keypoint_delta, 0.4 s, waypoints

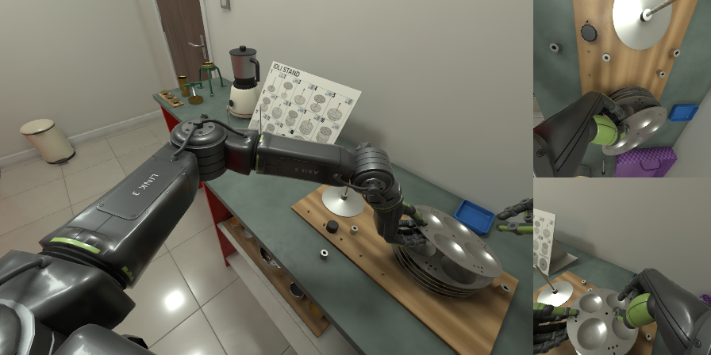R 438 337 242, -39 85 36, 62 -4 78, 4, tips 15 32 124, 16 60 125, 7 43 74, -10 40 66, -21 39 60. L 335 408 285, 96 28 -9, 28 -96 -3, 0, tips 16 -43 123, 22 -55 125, 4 -53 125, -12 -51 122, -27 -52 109. Base. Camera 544, 0 68 73, 100 0 0

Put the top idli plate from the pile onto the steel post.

R491487498483494489486496498t500500500i500500500m500500499r500500499l500500500 L464464537503482501506483502t502475487i498516493m501507496r501503499l500501500 B500500500
